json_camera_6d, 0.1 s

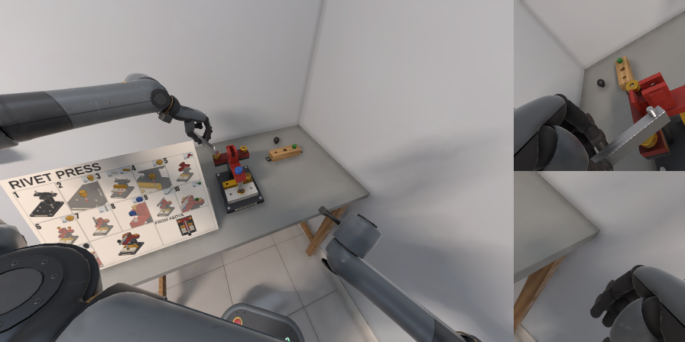R 303 216 562, 1 67 74, 86 -38 34, 34, tips 17 22 123, 26 72 125, 6 72 124, -13 40 67. L -198 -113 615, -1 69 73, -74 48 -46, 6, tips 18 -38 121, 25 -60 124, 6 -60 123, -14 -43 57. Base. Head 14 46. Camera 1334, 0 -69 -72
{"right": {"position": [0.303, 0.216, 0.562], "rotation": [-0.507, -0.632, 0.586, 0.862, -0.381, 0.335], "gripper": 0.034, "thumb": [0.017, 0.022, 0.123], "index": [0.026, 0.072, 0.125], "middle": [0.006, 0.072, 0.124], "ring": [-0.013, 0.040, 0.067]}, "left": {"position": [-0.198, -0.113, 0.615], "rotation": [0.667, 0.543, -0.510, -0.745, 0.481, -0.462], "gripper": 0.006, "thumb": [0.018, -0.038, 0.121], "index": [0.025, -0.060, 0.124], "middle": [0.006, -0.060, 0.123], "ring": [-0.014, -0.043, 0.057]}, "base": [0.000, 0.000, 0.000], "head": [0.242, 0.805]}

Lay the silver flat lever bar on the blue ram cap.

{"right": {"position": [0.303, 0.216, 0.562], "rotation": [-0.507, -0.633, 0.585, 0.862, -0.381, 0.335], "gripper": 0.034, "thumb": [0.017, 0.022, 0.123], "index": [0.026, 0.072, 0.125], "middle": [0.006, 0.072, 0.124], "ring": [-0.013, 0.040, 0.066]}, "left": {"position": [-0.158, -0.098, 0.585], "rotation": [0.564, 0.592, -0.575, -0.826, 0.408, -0.390], "gripper": 0.000, "thumb": [0.021, -0.066, 0.107], "index": [0.024, -0.043, 0.116], "middle": [0.006, -0.045, 0.116], "ring": [-0.013, -0.043, 0.057]}, "base": [0.000, 0.000, 0.000], "head": [0.242, 0.805]}
